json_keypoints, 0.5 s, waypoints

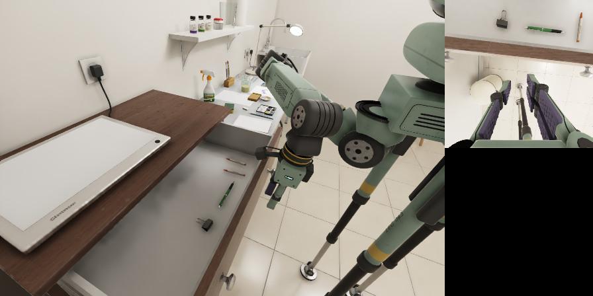R 420 220 152, 14 -1 -99, 10 -99 2, 30. Camera 407 608 566, 32 -74 -59, -90 -43 4
{"arm": {"points": [403.7, 221.6, 271.2, 417.4, 245.3, 151.7, 422.5, 195.4, 153.0]}}

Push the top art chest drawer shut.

{"arm": {"points": [454.7, 225.3, 247.7, 472.4, 250.0, 129.0, 477.5, 200.0, 129.9]}}
